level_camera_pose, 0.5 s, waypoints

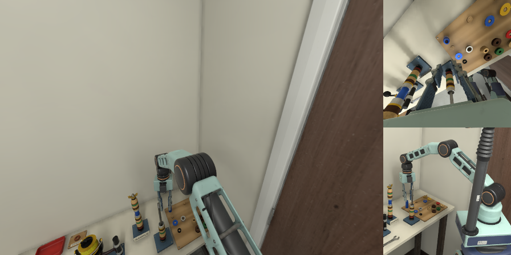R -146 677 497, 1 99 -16, 99 0 10, 31. Base. Camera 799, 0 38 93, 100 0 0
R463669374501599484599500510031 B500500500

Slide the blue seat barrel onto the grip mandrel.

R466677388500600501600500510031
